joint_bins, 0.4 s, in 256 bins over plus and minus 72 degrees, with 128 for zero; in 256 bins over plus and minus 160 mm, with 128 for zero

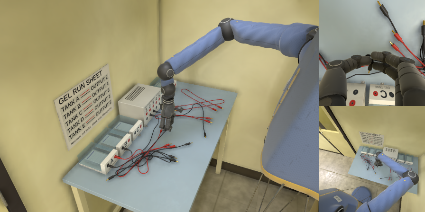R joints 81 38 -106 101 -72 -12 56, 710 -205 68, 0 -2 -100, -11 99 -2, 0, tips 0 -12 159, 15 6 159, -15 12 161. Torso joints 903. Base. Camera 136 843 1016, 43 -71 -55, -86 -51 -2

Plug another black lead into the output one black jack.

125 129 135 124 125 129 184 0 128 128 128 128 128 128 128 128 128 127 128 128 128
